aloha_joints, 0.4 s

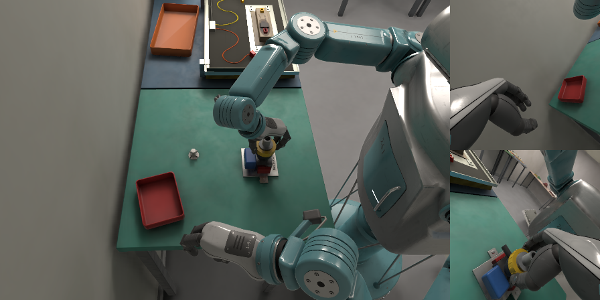R joints 113 2 -99 65 128 -114 -136, 464 -41 84, -1 1 -100, -92 -38 0, 46, tips 15 16 124, 24 77 125, 6 76 125. L joints 78 54 -31 114 58 -83 26, 593 277 217, 34 -3 -94, -91 26 -34, 26, tips 15 -26 124, 24 -67 125, 7 -67 125. Torso joints 197. Base. Camera 572 425 767, 0 -55 -84, -100 -4 3
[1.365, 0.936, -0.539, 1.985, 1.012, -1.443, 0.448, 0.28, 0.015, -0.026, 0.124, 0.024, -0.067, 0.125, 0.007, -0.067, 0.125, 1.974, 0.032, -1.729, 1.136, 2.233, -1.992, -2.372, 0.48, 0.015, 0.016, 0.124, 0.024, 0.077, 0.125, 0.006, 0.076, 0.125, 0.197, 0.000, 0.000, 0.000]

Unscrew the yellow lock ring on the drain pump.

[1.370, 0.934, -0.538, 1.985, 1.014, -1.447, 0.448, 0.28, 0.015, -0.026, 0.125, 0.024, -0.068, 0.125, 0.007, -0.068, 0.125, 2.059, -0.030, -1.840, 1.184, 2.191, -2.012, -2.680, 0.43, 0.014, 0.015, 0.124, 0.024, 0.078, 0.125, 0.006, 0.077, 0.125, 0.196, 0.000, 0.000, 0.000]
